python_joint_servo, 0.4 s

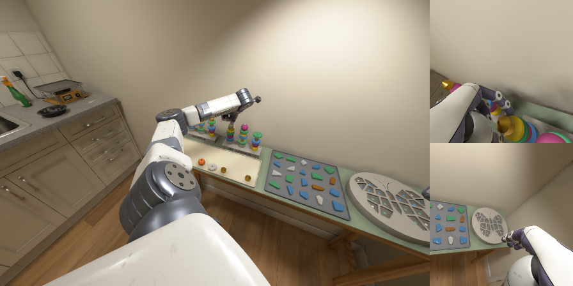R joints 116 15 -78 101 -98 101 -96, 477 31 424, 0 0 -100, 100 0 0, 96, tips 15 -12 123, 21 106 124, 4 106 125, -13 107 122, -28 104 102. L joints 46 74 -39 82 41 -96 88, 494 657 162, 0 0 -100, -2 -100 0, 7, tips -3 -31 124, 32 -61 125, 6 -45 70, -10 -42 62, -22 -40 57. Torso joints 688. Base. Head 63 40. Camera 89 76 610, 35 68 -64, 89 -46 0
right.servo_j([2.033, 0.265, -1.359, 1.766, -1.715, 1.764, -1.673])
right.gripper.move(0.096)
right.move_thumb(0.015, -0.012, 0.123)
right.move_index(0.021, 0.106, 0.124)
right.move_middle(0.004, 0.106, 0.125)
right.move_ring(-0.013, 0.107, 0.122)
right.move_little(-0.028, 0.104, 0.102)
left.servo_j([0.807, 1.289, -0.687, 1.437, 0.709, -1.675, 1.530])
left.gripper.move(0.007)
left.move_thumb(-0.003, -0.031, 0.124)
left.move_index(0.032, -0.061, 0.125)
left.move_middle(0.006, -0.045, 0.070)
left.move_ring(-0.010, -0.042, 0.062)
left.move_little(-0.022, -0.040, 0.057)
torso.move(0.688)
base.move(0.000, 0.000, 0.000)
head.move(1.094, 0.694)

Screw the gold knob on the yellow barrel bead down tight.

left.servo_j([0.805, 1.289, -0.687, 1.437, 0.709, -1.673, 1.532])
left.gripper.move(0.020)
left.move_thumb(0.015, -0.023, 0.124)
left.move_index(0.015, -0.069, 0.125)
left.move_middle(0.006, -0.045, 0.069)
head.move(1.092, 0.693)
